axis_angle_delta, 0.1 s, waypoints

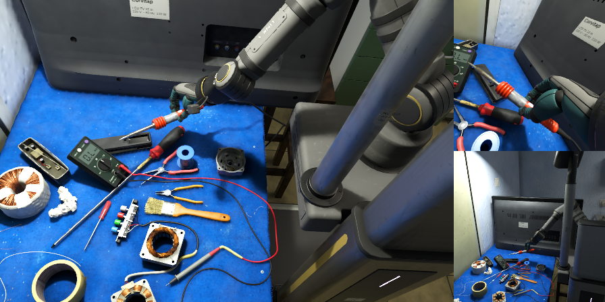R 147 470 117, -17 24 -96, 79 61 1, 13, tips 13 27 104, 15 53 105, 2 52 105. Camera -411 410 813, 55 -7 -83, 2 -99 10

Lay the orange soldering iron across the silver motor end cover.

position: -2.3 -5.6 -1.2; rotation: -0.23 0.22 0.95 15.6; gripper: 0.0; thumb: 0.3 3.2 -1.7; index: 0.2 -2.2 -1.0; middle: 0.2 -1.3 -0.6
